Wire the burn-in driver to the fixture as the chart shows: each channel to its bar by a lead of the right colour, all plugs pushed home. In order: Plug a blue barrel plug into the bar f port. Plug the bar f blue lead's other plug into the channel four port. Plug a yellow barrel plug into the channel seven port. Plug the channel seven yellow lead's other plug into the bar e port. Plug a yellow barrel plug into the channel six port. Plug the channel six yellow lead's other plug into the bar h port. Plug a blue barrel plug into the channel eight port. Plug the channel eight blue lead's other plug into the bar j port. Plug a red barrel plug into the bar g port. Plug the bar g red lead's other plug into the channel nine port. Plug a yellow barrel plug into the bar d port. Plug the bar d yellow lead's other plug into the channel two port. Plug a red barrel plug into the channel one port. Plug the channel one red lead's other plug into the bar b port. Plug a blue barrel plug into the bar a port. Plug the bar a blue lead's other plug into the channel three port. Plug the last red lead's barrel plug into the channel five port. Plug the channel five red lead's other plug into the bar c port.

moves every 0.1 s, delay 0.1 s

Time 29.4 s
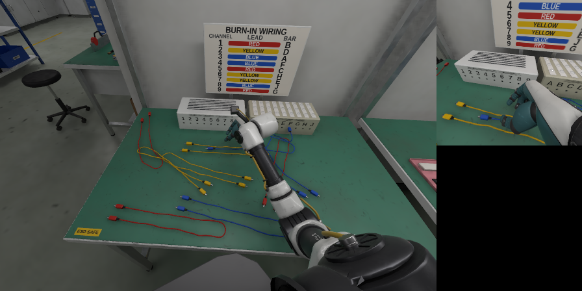C546 R512629393443582504510501600013t515527625i515567625m506543574r490541566l478539559e559621295 E475544

R484514497501492502500
R492513499
R498507499499499501500
hold
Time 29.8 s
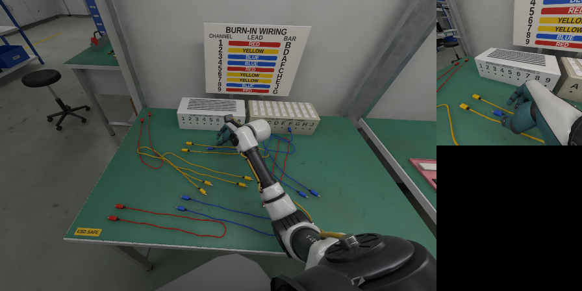C546 R506635392441581500499500600013t515527625i515567625m506543574r490541566l478539559e557622294 E475544

R500499499500500500500
hold
hold
hold
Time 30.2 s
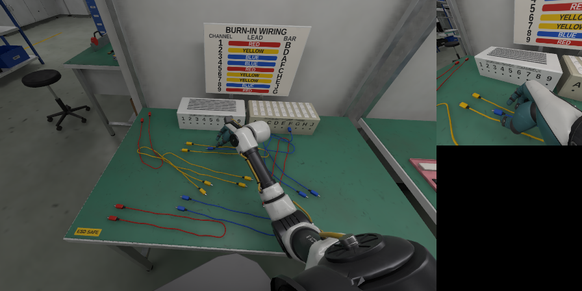C546 R506636392441581499499500600013t515527625i515567625m506543574r490541566l478539559e557622294 E475544

R494503500
R488509502
R483515503500501500500
R484518503
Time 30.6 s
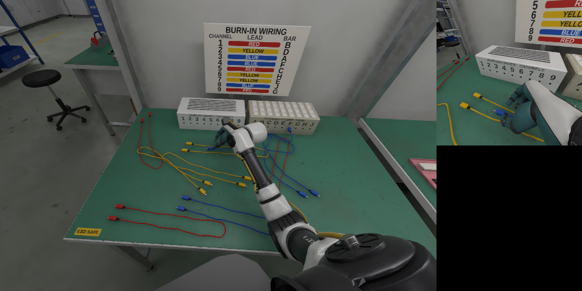C546 R502639393441581499499501600013t515527625i515567625m506543574r490541566l478539559e552623294 E475544

R488519501
R493517500500501500500
R496512500
R498508499
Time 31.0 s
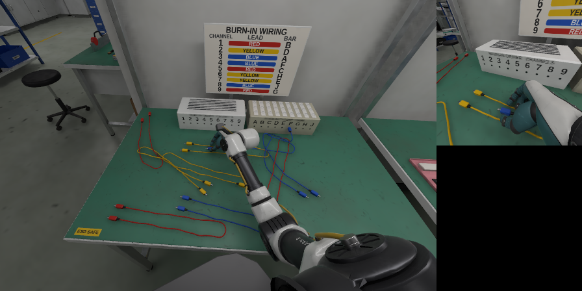C546 R499646394441580500500501600013t515527625i515567625m506543574r490541566l478539559e548624293 E475544

R499503499
hold
hold
R500499499t499503500i500498500
R500498499t500508498i501493498m500500498r500500499l501501499
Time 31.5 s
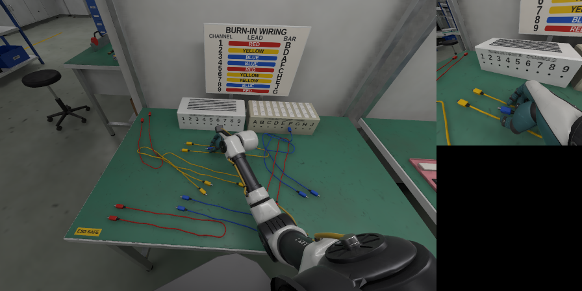C546 R499647394441580500501501600013t516527625i515567625m506543574r490541566l478539559e547624293 E475544

Rt501514496i502488497m500500497r500500497l501501497
R499498499t501514496i502488497m500500497
Rm500500497r500500497l501500497
Ri501492498m500500497r500500497
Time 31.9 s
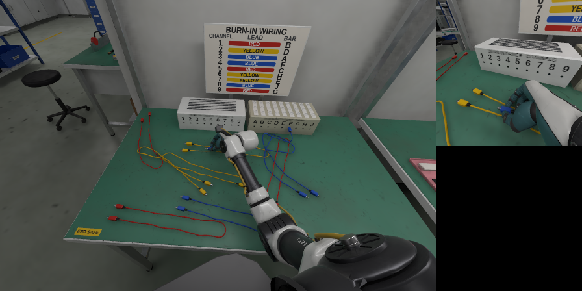C546 R499647394441581500501501600001t516536623i516560624m506544570r490541563l479540556e547624293 E475544

Rt501509497i501491497m500500497l500500498
Rm500500497r500500497l500500498
Ri501491497m500500497l500500498
Rm500500497r500501497l500501498
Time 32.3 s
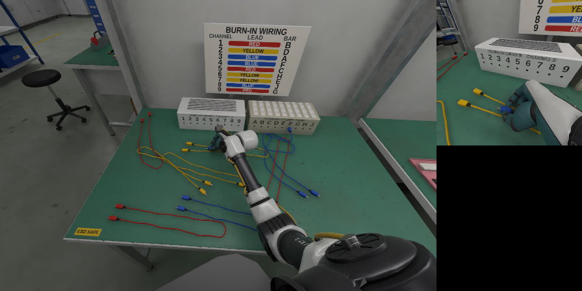C546 R499647394441581500501501600000t516536623i516559624m506544566r490540559l479540553e547624293 E475544

hold
R500494499501500500500t501516494i502484494m500501498r500501498l500501499
R500488499502500500500t502520492i503481492m500501498r500501498l500501499
R501477499503500500500i504480492l500501499
R502467499503501499500t502520492r500501499
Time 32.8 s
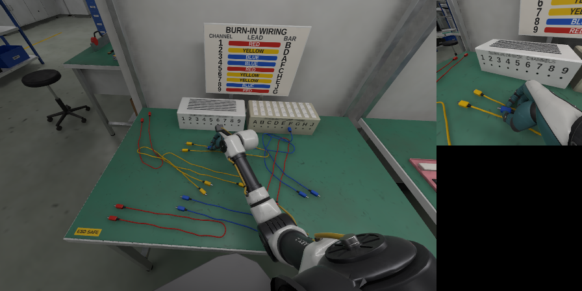C546 R499645394441580501501499600000t516537623i516559624m507545563r490542557l478541552e548624293 E475544

R509460500501507498500r500501499
R518460503496515496500t503520492
R527468505491523496500
R532478507488528496500
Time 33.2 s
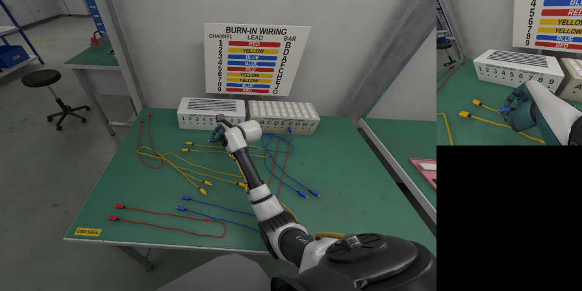C546 R504631395444582507514500599000t513537623i521558624m507545563r490543556l478542551e547622296 E475544

R534487508488531497500t507520492
R535492508489531497500
R535495507490532497500
R535497506491533497500
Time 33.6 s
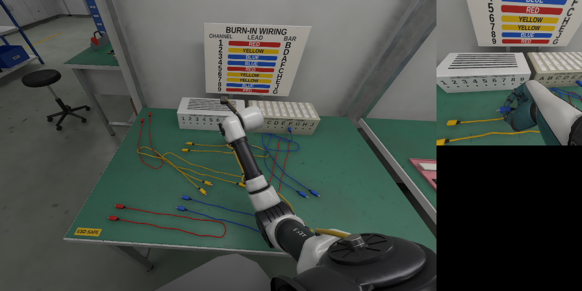C546 R518626399452586516552514584000t514537623i521558624m507545563r490543556l478542551e545619302 E475544

R533498505492534498500
R531499504494535498500t507520492i499480491
R527499503495534497500
R522499502496531497500
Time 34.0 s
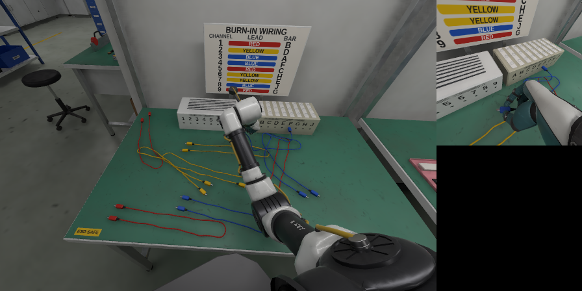C546 R531626402464589527584519551000t516537623i521558624m507545563r490543556l478542551e541615307 E475544

R516498501498527497500
R510499501499522497500
R505499500499514498500
Rt505521491
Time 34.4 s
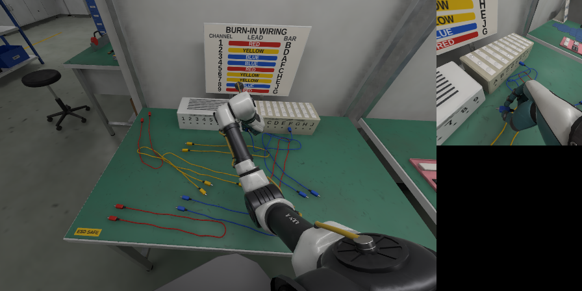C546 R538626403477591534597517519000t517537623i521558624m507545563r490543556l478542551e537612310 E475544

R500498499500502499500
hold
hold
hold
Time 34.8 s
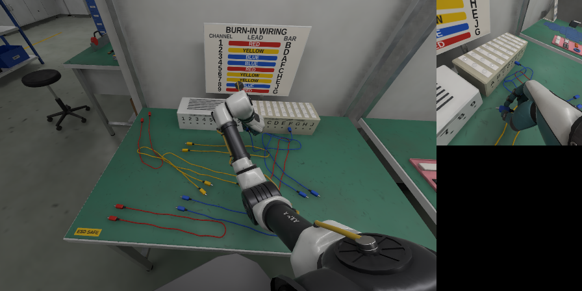C546 R538626404480591535597516516000t519537623i521558624m507545563r490543556l478542551e536612310 E475544

hold
B501499507
B503498521
B506496538
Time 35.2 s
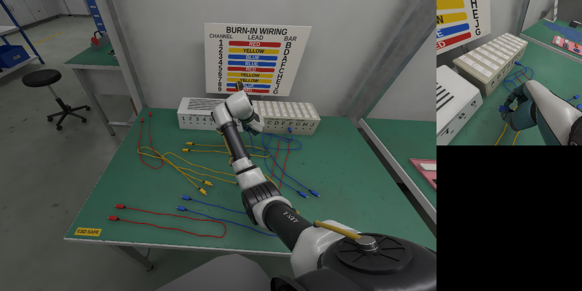C546 R538626404479591535597516516000t519537623i521558624m507545563r490543556l478542551e535612311 E475544

Rt505521491 B508494552
B510492563
B511492568
B511493568
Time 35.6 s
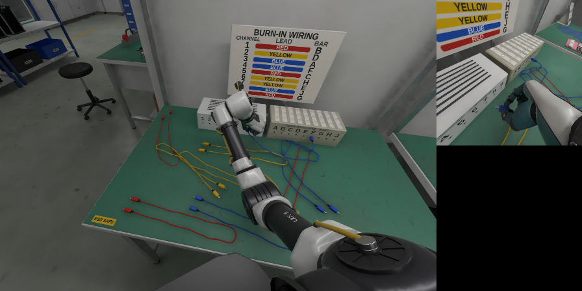C546 R538626404479591535597516516000t520537623i521559624m507545563r490543556l478542551e534612312 E475544

B510493564
B509494554
R500497497 B507495541
B504498523
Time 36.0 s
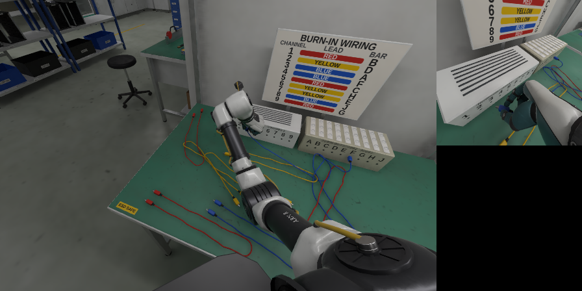C546 R538626403480592535597516516000t520537623i521559624m507545563r490543556l478542551e535612311 E475544

hold
hold
hold
R500499500500500501500
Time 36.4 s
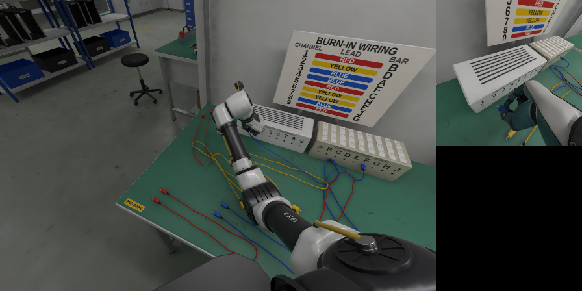C546 R538626403480591535597516516000t521537623i521559624m507545563r490543556l478542551e536612310 E475544

hold
hold
hold
hold
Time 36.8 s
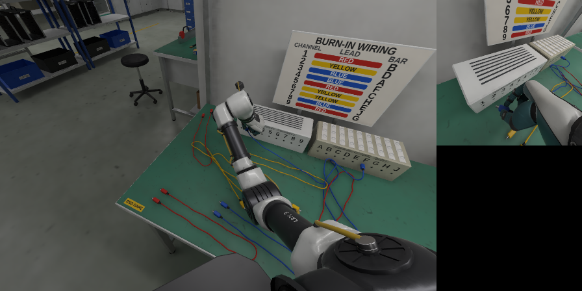C546 R538627404479591535597517516000t521537623i521559624m507545563r490543556l478542551e536612310 E475544

hold
hold
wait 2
R501498497501505499500
R503499496502510498500
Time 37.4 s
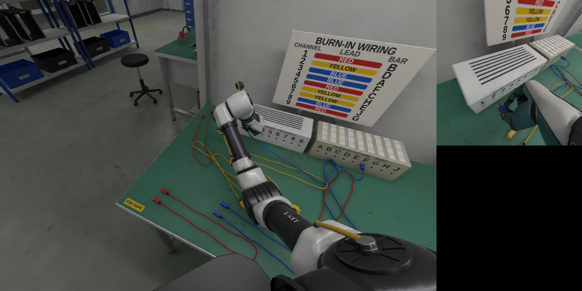C546 R538626404479591535597517515000t521537623i521559624m507545563r490543556l478542551e536612310 E475544

R507501493503516497500
R511502491504521495500t501521492
R514504489506524493500
R517505489507525492500
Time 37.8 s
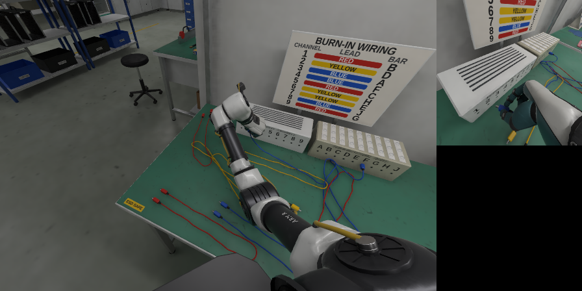C546 R542628402493590542599511493000t521537623i520559625m507545563r490543556l478542551e534612310 E475544

R518509490508525491500
R518512492509523490500
R516515497508516491500
R513517503506509493500
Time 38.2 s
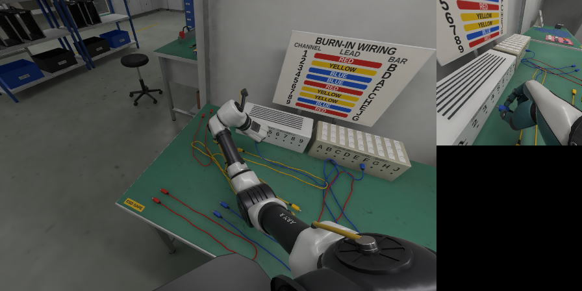C546 R550632399519584551593502462000t521537623i520559625m507545563r490543556l478542551e533613309 E475544

R509514505504503496500
R505510505502500499500
hold
R500500500
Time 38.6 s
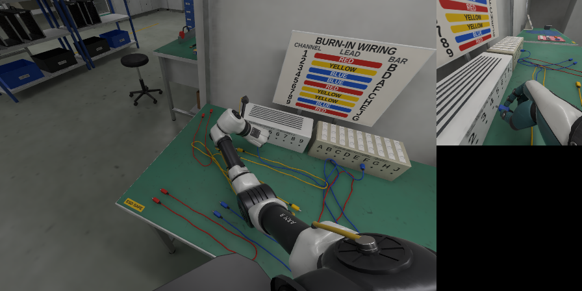C546 R554638401525581553591500458000t521537623i520559625m507545563r490543556l478542551e533612309 E475544

hold
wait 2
R499499500500498500500
R499500501
R500500502500498500500
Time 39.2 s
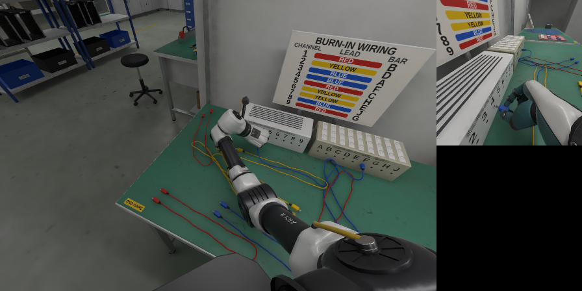C546 R554638402523581554592500460000t521537623i520559625m507545563r490543556l478542551e533613309 E475544

R501499502
R501497502
R501496502
R501496502
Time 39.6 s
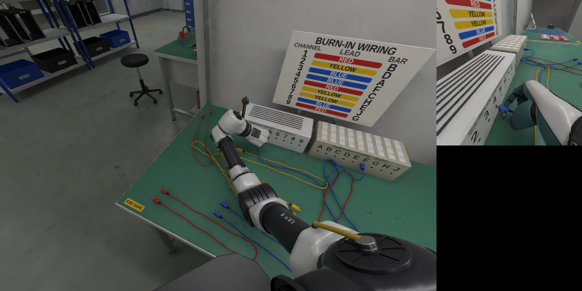C546 R554638403523581554592500461000t521537623i520559625m507545563r490543556l478542551e534612310 E475544

R501497502
hold
R500497501
hold
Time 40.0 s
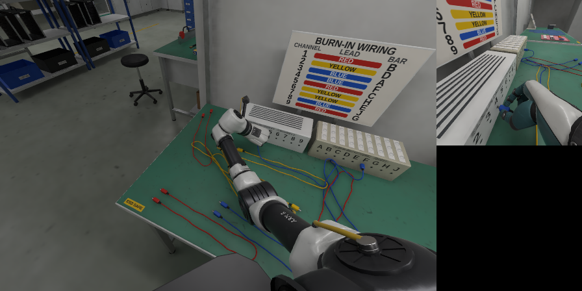C546 R554638404523581554592500461000t521537623i520559625m507545563r490543556l478542551e534611311 E475544

hold
R500497502501503500500t501524489i500476488
R500497503501506500500t501525488i501475488
R499497504501507500500
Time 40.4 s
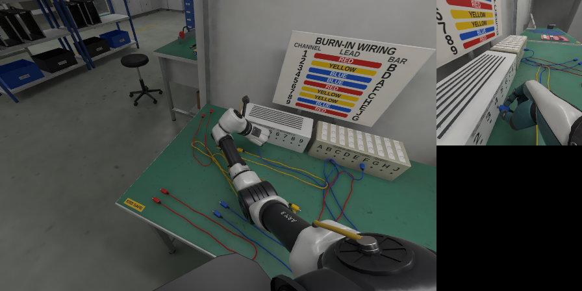C546 R554638404524581553591500459000t519537623i519559624m507545563r490543556l478542551e533610312 E475544

R500498504500506500500t503525488i504476489
R501498503500504500500
R503498504500503500500
R503499504
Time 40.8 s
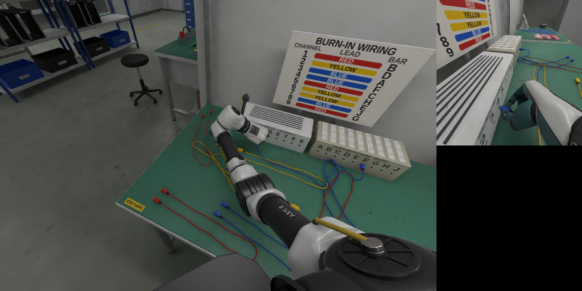C546 R555638405528581551588500452000t518538623i516559624m507545563r490543556l478542551e531606315 E475544

R503499505
hold
R503499504501499500500
R502499501501496500500
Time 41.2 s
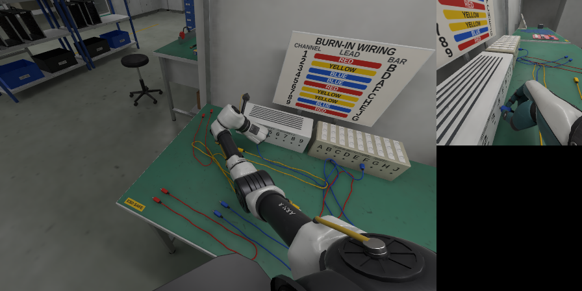C546 R555638406528581551587500451000t517538623i516560625m507545563r490543556l478542551e531606316 E475544

R502499499501493499500t504523489i505475488
R501499497501492499500
R501498497501493500500
hold
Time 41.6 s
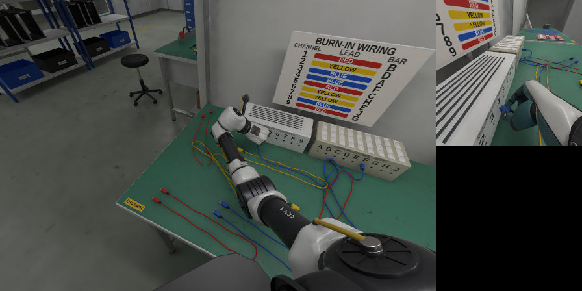C546 R555638405524581553591500459000t518538623i516559624m507545563r490543556l478542551e533610312 E475544

R500497498
hold
Rt501524489i505475488
hold
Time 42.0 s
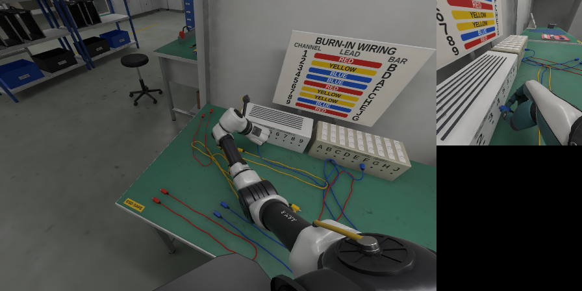C546 R555638405523581554592500461000t518538623i516559624m507545563r490543556l478542551e534611311 E475544

R500498500500501500500
R500498502500504500500
R499498503500507500500
R500498504500507499500
R501498504500505499500
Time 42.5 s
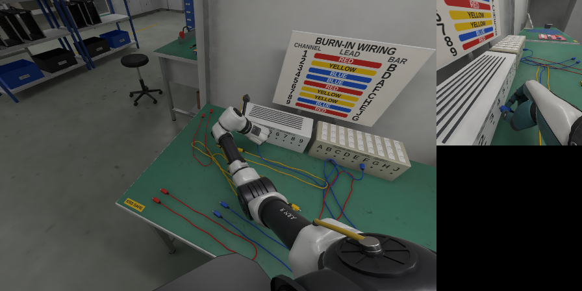C546 R555638406526581553589500455000t517538623i516559624m507545563r490543556l478542551e532607315 E475544

R502499505500503500500t502523489
R502499505
R502499506
R502499505i505474487
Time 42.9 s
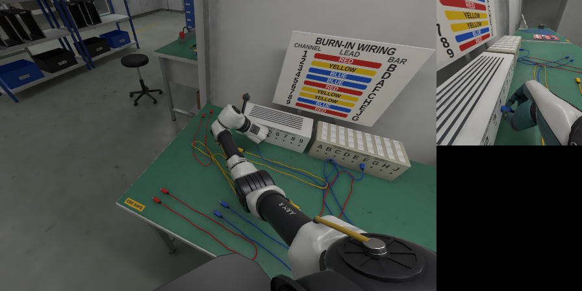C546 R555638407529581551587500451000t515538622i516560624m507545563r490543556l478542551e531605317 E475544

R501499504501500500500
R501499502501498500500
R501499500501495500500
R501499498501492500500
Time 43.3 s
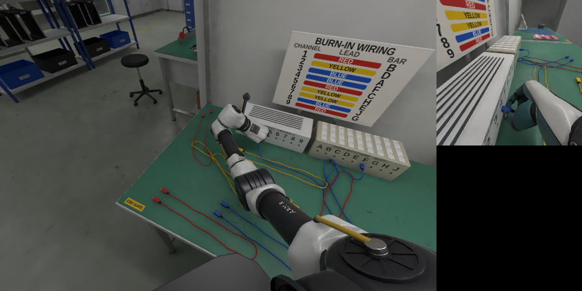C546 R555638407528581552588500452000t515539622i516560624m507545563r490543556l478542551e532606316 E475544

R500498496500492500500
R500498496500494500500
hold
R499498498
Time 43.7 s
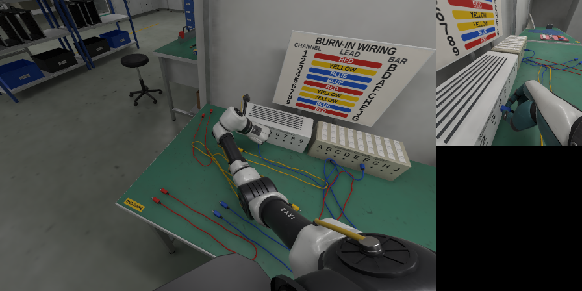C546 R555638406523581554592500460000t517538623i516559624m507545563r490543556l478542551e534610312 E475544

hold
hold
Rt501512496i502486495
R499498499t499500500i500499500
Rt500498500i500502500
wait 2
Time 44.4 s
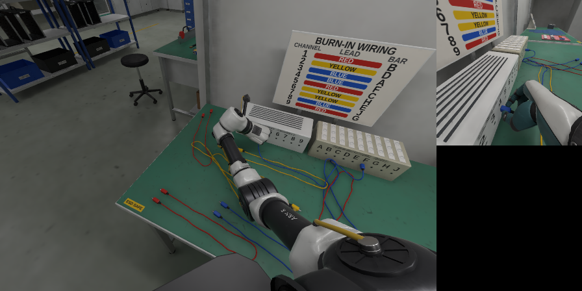C546 R555638406523581554592500460003t517535623i516562625m507545563r490543556l478542551e533610312 E475544

hold
hold
hold
Ri500499500
R500498498i500498500
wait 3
R497492495500501500500t500498500i500501499
R495485491499503501500t500497500i500502499
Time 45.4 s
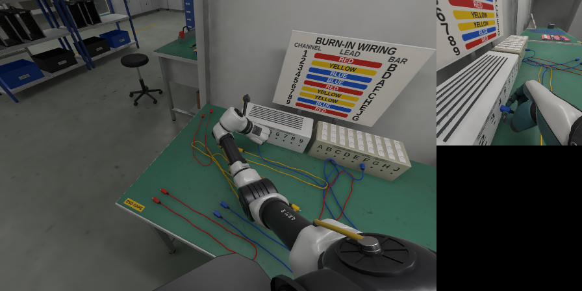C546 R555637405523581554592500460004t517535623i516562624m507545563r490543556l478542551e534610312 E475544

R492476485498502505500
R491472482497499508500t499496501i499501501m500499504r500499502l500499501
R490474480496489512500t499496501i499502501m500500506r500498506l500500503
R491480482496478513500t498496501i499502501m500500506r500499505l500499503
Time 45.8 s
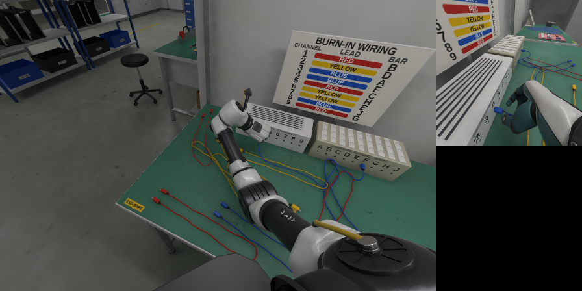C546 R551628399513585551593508463009t516530623i516564625m507544566r490542558l478541552e535612310 E475544

R491487484497469512500t499497501m500500503r500499503l501498506
R491493487498465509500i500501501m500500502r500500502
R491497489500463505500m500500502r500500502l500500503
R491499491502462502500r500500502l500500502
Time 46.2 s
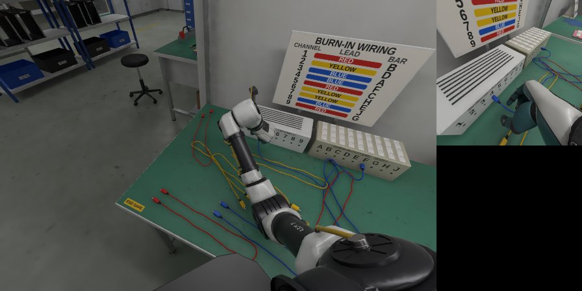C546 R547626394480586547598520506013t515527624i515566626m507544570r490541562l478539558e547619302 E475544

R490501491503462499500m500500502r500500502
R490502491504462497500m500500502r500500502
R490503491506463496500m500500502r500500502l501500501
R490505491507463496500m499500502
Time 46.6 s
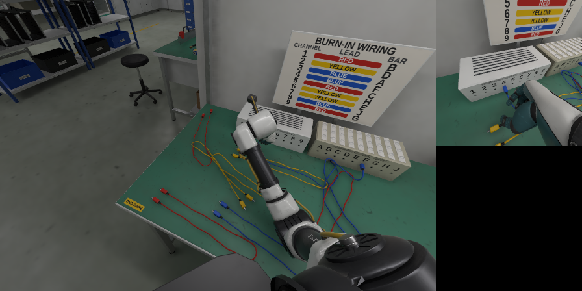C546 R542627390461585535582515555013t515527624i515566626m507544572r490541565l478539559e563622293 E475544

R491507492508464496500r500499501
R492510493509466496500m500500501
R495512495509473498500
R497513496508480501500
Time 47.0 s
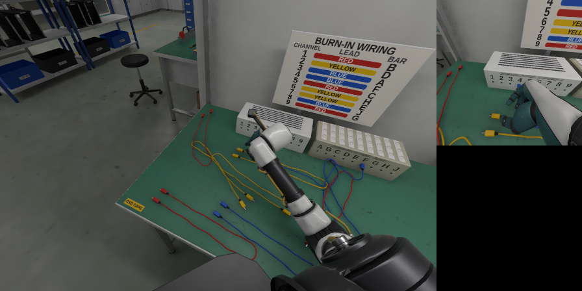C546 R538631387452584525550503587013t515527624i515566626m506544574r490540566l479539560e581618285 E475544

R500512498506488503500
R501510500503494503500
R501505500502498502500
R500501500
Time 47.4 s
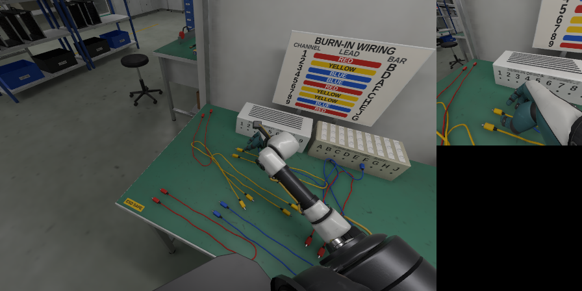C546 R538635387446581523539500592013t515527624i515566626m507544574r490540566l479539560e588616281 E475544

hold
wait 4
R499499500
hold
R499499500
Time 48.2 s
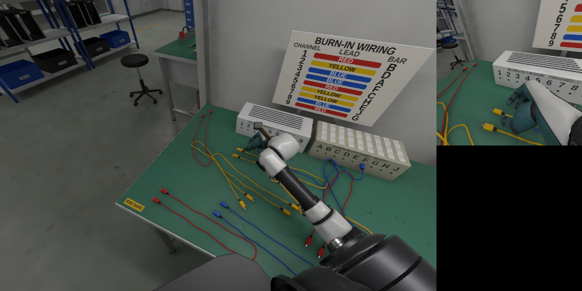C546 R538635387446581524539500592013t515527624i515566626m507544574r490540566l479539560e588616281 E475544

hold
hold
R494504504t500499500i500501500
R490510508500501500500
R486516510500502500500
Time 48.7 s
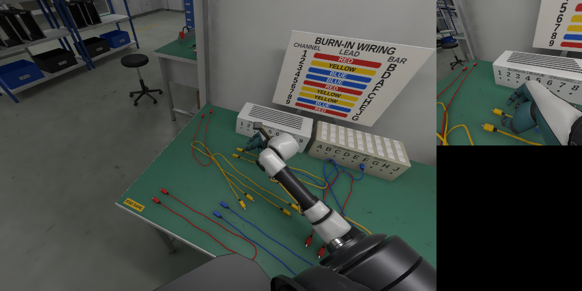C546 R537637389446581524540500592014t515527624i516567626m506544574r490540566l479539560e583618282 E475544

R486519510500503500500
R488519508
R493517505
R497512502
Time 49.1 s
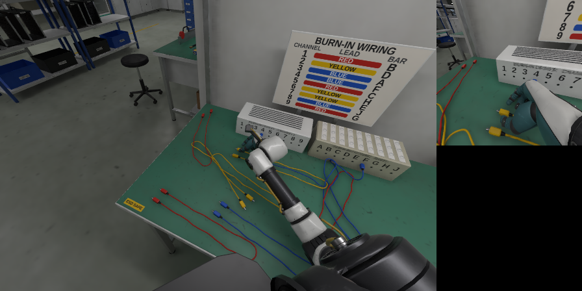C546 R533644392447581525542500591014t515526624i516567626m506544574r490540566l479539560e573623282 E475544

R498509499
R499504499
hold
hold
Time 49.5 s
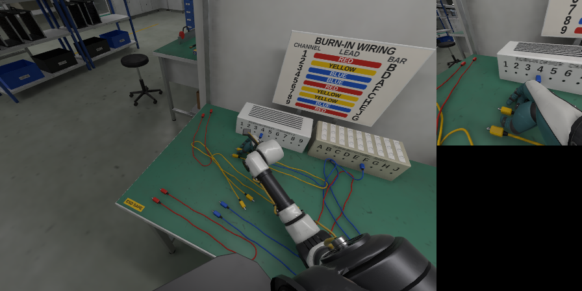C546 R532647393446581525542500591014t516527624i516567626m506544574r490540566l479539560e571624282 E475544

hold
R499499499t499503500i500495499
Rt500509498i501490497m500500498r500500498l500500498
Rt500514496i501486496m500500497r500500497
Rt500513496i501488496m500500497r500500497l501500497
